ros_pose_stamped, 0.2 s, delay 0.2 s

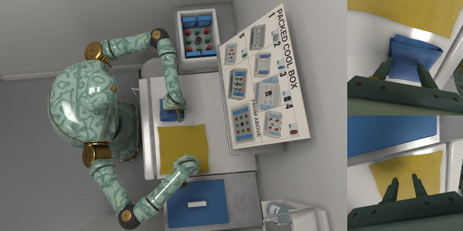R 525 -306 90, 0 0 -100, -100 -4 0, 35. L 488 -13 49, 0 1 -100, -100 -3 0, 64. Base. Camera 470 -306 1277, 1 21 -98, 100 -5 0
right_pose: {position: {x: 0.5251, y: -0.3056, z: 0.0900}, orientation: {x: -0.720, y: 0.694, z: -0.001, w: 0.001}}
right_gripper: {position: 0.0348}
left_pose: {position: {x: 0.4885, y: -0.0128, z: 0.0488}, orientation: {x: -0.718, y: 0.696, z: 0.005, w: 0.004}}
left_gripper: {position: 0.0640}
base: {forward: 0.0000, left: 0.0000, turn_left: 0.000}

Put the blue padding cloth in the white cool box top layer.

right_pose: {position: {x: 0.5250, y: -0.3056, z: 0.0901}, orientation: {x: -0.721, y: 0.693, z: -0.001, w: 0.001}}
left_pose: {position: {x: 0.4858, y: -0.0123, z: 0.0355}, orientation: {x: -0.721, y: 0.693, z: 0.003, w: 0.001}}
